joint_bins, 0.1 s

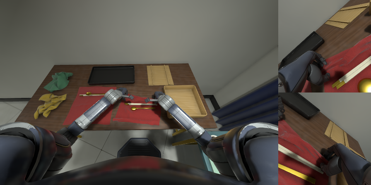R joints 72 26 -108 103 -1 -65 48, 446 -130 14, 2 4 -100, 100 -4 2, 13, tips 16 36 122, 21 62 124, 4 65 124, -13 61 122, -27 64 110. L joints 59 31 -97 97 10 -60 40, 477 113 14, 1 -5 -100, -99 13 -1, 30, tips 15 -27 123, 21 -71 125, 4 -73 125, -13 -69 122, -28 -71 109. Torso joints 645. Base. Head 0 57. Camera 101 0 673, 54 0 -84, 0 -100 0

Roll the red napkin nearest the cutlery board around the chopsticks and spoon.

129 128 127 128 128 128 128 32 128 127 129 128 128 128 128 128 128 128 128 128 128 128 128 128 128 128 128 128 128 128 59 128 128 128 128 128 128 128 129 128 128 128 128 128 128 128 128 128 128 128 128 128
